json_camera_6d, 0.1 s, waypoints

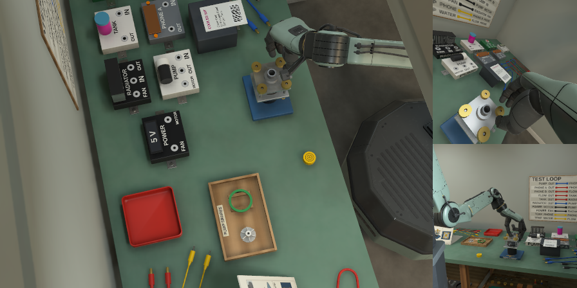R 162 -211 1617, -1 36 93, -46 -83 31, 31, tips 19 31 149, 31 82 150, 8 81 150, -13 48 79. Base. Camera 1591, 1 -35 -94
{"arm": {"position": [0.162, -0.211, 1.617], "rotation": [-0.890, 0.420, -0.175, -0.455, -0.833, 0.315], "gripper": 0.031, "thumb": [0.019, 0.031, 0.149], "index": [0.031, 0.082, 0.150], "middle": [0.008, 0.081, 0.150], "ring": [-0.013, 0.048, 0.079]}, "base": [0.000, 0.000, 0.000]}

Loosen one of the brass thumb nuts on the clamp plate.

{"arm": {"position": [0.161, -0.214, 1.609], "rotation": [-0.975, 0.205, -0.086, -0.222, -0.911, 0.348], "gripper": 0.031, "thumb": [0.020, 0.032, 0.149], "index": [0.031, 0.082, 0.150], "middle": [0.008, 0.082, 0.150], "ring": [-0.013, 0.048, 0.079]}, "base": [-0.001, 0.000, 0.000]}
